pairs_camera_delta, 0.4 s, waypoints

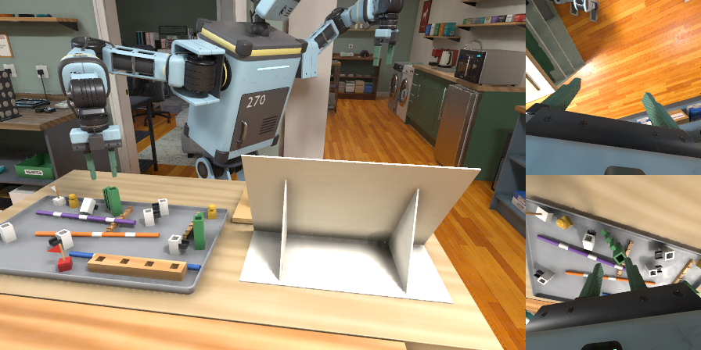R -420 -5 881, -1 92 39, 93 -14 35, 39. L 482 -455 1341, -1 92 40, 67 -28 68, 110. Base. Camera 1339, 1 -92 -40

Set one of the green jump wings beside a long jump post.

R: position x=+16 y=+11 z=+3 rotation rx=+0.3 ry=-21.2 rz=-9.1 | L: position x=+0 y=+1 z=+0 | base forward=+0 left=+0 turn_left=+0.0
